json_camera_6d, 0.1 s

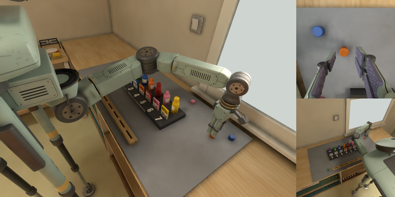R 308 138 675, -2 77 64, -84 33 -43, 46. Base. Camera 606, 2 -77 -64
{"arm": {"position": [0.308, 0.138, 0.675], "rotation": [0.538, 0.545, -0.643, -0.842, 0.330, -0.426], "gripper": 0.046}, "base": [0.000, 0.000, 0.000]}

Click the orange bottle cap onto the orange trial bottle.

{"arm": {"position": [0.308, 0.142, 0.684], "rotation": [0.539, 0.545, -0.643, -0.842, 0.331, -0.426], "gripper": 0.046}, "base": [0.000, 0.000, 0.000]}
